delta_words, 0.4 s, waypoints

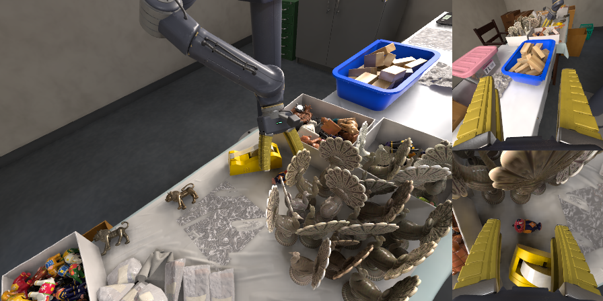R 87 551 453, 9 82 -56, -95 -10 -30, 94. L 708 364 1154, -43 31 -85, -88 9 47, 110. Camera 613, -11 71 69, 99 15 0

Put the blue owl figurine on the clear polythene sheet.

R right 4 down 40 near 26 close 1 L right 0 open 1
